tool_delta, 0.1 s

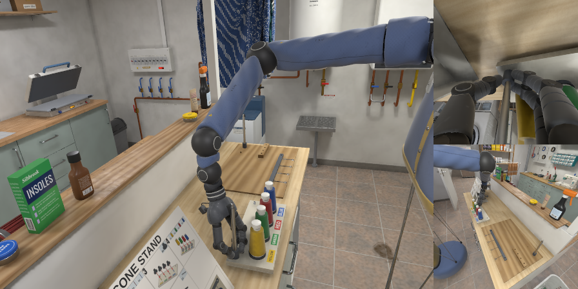R 2 687 748, 22 94 -27, 60 9 79, 15, tips 0 -17 176, 15 20 177, -15 20 178. Base. Camera 1600, -3 39 92, 100 7 0

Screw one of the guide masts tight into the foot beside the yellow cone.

R498500501501499501503t500497500i500502500m500501500 B500500500
